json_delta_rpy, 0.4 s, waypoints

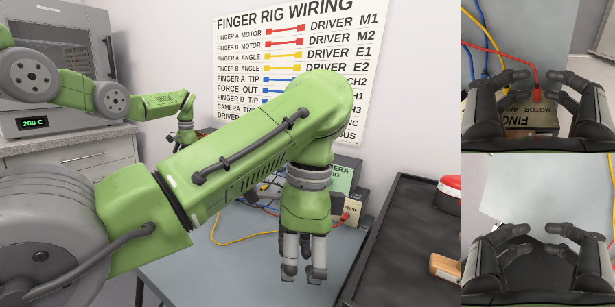R 382 -294 80, 0 0 -100, 85 53 0, 20, tips 18 -18 130, 18 18 131, -18 18 131, -18 -18 131. L 643 293 26, 0 0 -100, 1 100 0, 22, tips 18 19 131, 18 -19 130, -18 -18 131, -18 18 131. Base. Camera 86 -402 370, 73 61 -32, 65 -76 1

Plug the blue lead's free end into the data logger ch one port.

{"right": {"position": {"x": 0.1, "y": 0.0, "z": 0.0}, "index": {"index_x": 0.0, "index_y": 0.2, "index_z": 0.1}, "middle": {"middle_x": 0.0, "middle_y": 0.0, "middle_z": 0.4}, "ring": {"ring_x": 0.0, "ring_y": -0.2, "ring_z": 0.1}}, "left": {"position": {"x": -8.9, "y": 8.1, "z": 14.0}, "rotation": {"roll": 0.0, "pitch": 0.1, "yaw": 0.5}, "thumb": {"thumb_x": 0.0, "thumb_y": 0.7, "thumb_z": -0.1}, "index": {"index_x": 0.0, "index_y": 0.4, "index_z": 0.0}, "middle": {"middle_x": 0.0, "middle_y": 0.4, "middle_z": -0.1}, "ring": {"ring_x": 0.0, "ring_y": -0.1, "ring_z": 0.3}}}
